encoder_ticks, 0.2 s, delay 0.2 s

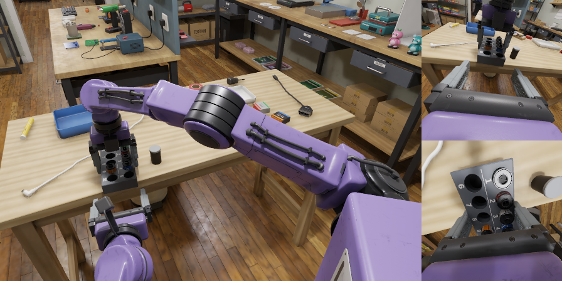R joints 117 -1 -34 49 58 -89 -121, 647 -381 45, 0 0 -100, -85 -53 0, 87. L joints 73 7 93 85 8 26 54, 558 -239 68, 52 -83 -21, -85 -53 0, 94. Torso joints 632. Camera 247 161 575, 19 -79 -58, -97 -24 0
3376,2035,1663,2603,2708,1031,676,87,2879,2132,3109,3016,2144,2341,2662,94,632

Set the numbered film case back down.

3454,2064,1651,2625,2698,968,750,77,2879,2131,3109,3017,2144,2342,2662,94,632
